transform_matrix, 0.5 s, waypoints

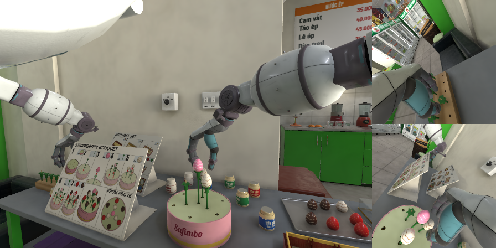R 641 -112 217, 2 1 -100, 38 93 2, 46, tips 21 25 153, 33 91 155, 9 91 155. L 664 659 132, -16 -5 -99, 26 -96 1, 31, tips 21 -32 153, 34 -84 155, 9 -84 155. Base. Camera 34 -296 417, 92 37 -9, 37 -93 -2
right matrix: -0.927 0.376 0.017 0.641 0.376 0.927 0.015 -0.112 -0.010 0.020 -1.000 0.217; gripper: 0.046; thumb: 0.021 0.025 0.153; index: 0.033 0.091 0.155; middle: 0.009 0.091 0.155
left matrix: 0.952 0.263 -0.159 0.664 0.257 -0.965 -0.054 0.659 -0.167 0.010 -0.986 0.132; gripper: 0.031; thumb: 0.021 -0.032 0.153; index: 0.034 -0.084 0.155; middle: 0.009 -0.084 0.155
base: 0.000 0.000 0.000

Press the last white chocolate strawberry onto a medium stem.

right matrix: -0.851 0.525 0.018 0.685 0.525 0.851 0.007 -0.207 -0.012 0.016 -1.000 0.220; gripper: 0.045
left matrix: 0.952 0.263 -0.160 0.664 0.257 -0.965 -0.053 0.659 -0.168 0.010 -0.986 0.131; thumb: 0.021 -0.032 0.154; index: 0.034 -0.083 0.155
